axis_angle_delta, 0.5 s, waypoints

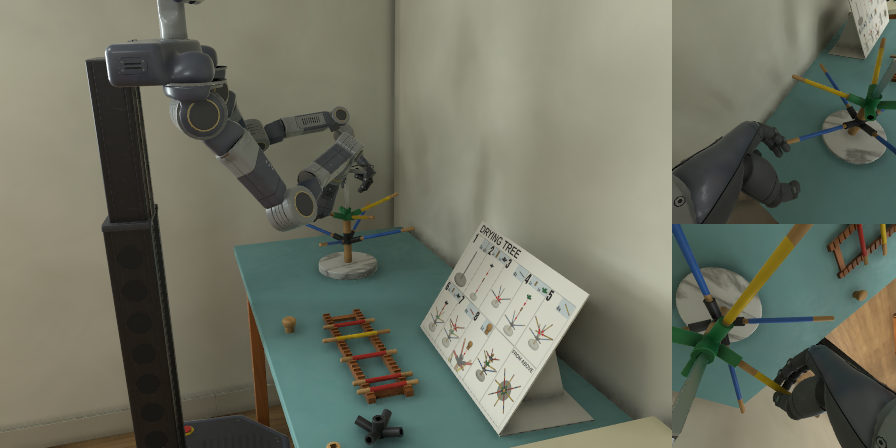R 353 158 210, -41 79 -45, -18 -56 -81, 5, tips 15 37 124, 24 57 126, 6 57 126, -11 42 56, -22 42 51. L 523 396 203, -31 -19 -93, -86 48 19, 43, tips 15 -18 125, 24 -76 125, 6 -76 125, -10 -40 66, -21 -39 60. Base. Camera 158 -1484 718, 15 94 -32, 99 -17 -3

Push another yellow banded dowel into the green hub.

right position: 1.5 0.4 -0.7; rotation: -0.03 -0.70 -0.72 0.9; gripper: 0.0; thumb: 0.2 1.0 -0.3; index: -0.1 -0.4 -0.2; middle: 0.0 -0.5 -0.2; ring: 0.0 0.0 0.0; little: 0.1 -0.1 0.1
left gripper: 4.3; thumb: 0.0 0.0 0.0; index: 0.0 0.0 0.0; middle: 0.0 0.0 0.0; ring: 0.0 0.0 0.0; little: 0.0 0.0 -0.1
base: 0.0 0.0 0.0
